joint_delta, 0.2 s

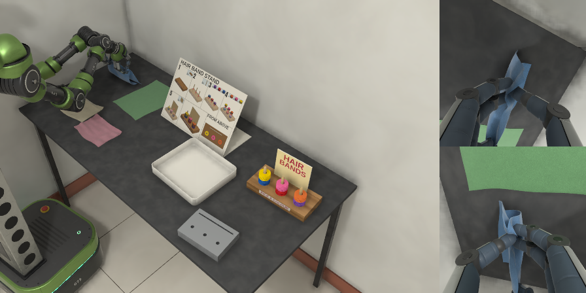R joints -21 37 72 -24 -61 -152, 753 -18 885, 22 -2 -98, -97 8 -22, 0, tips 0 -4 142, 12 9 145, -12 7 145. L joints -13 35 75 -18 -60 -159, 767 108 886, 22 3 -98, 97 12 22, 0, tips 0 4 142, 12 -9 145, -12 -8 145. Torso joints 550. Base. Camera -586 -1556 2214, 59 42 -69, 58 -82 0

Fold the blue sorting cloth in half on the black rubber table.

R485444562477510519500t500512494i500488495m500488495 L494442566485510510500t500488494i500513494m500512495 B500500500
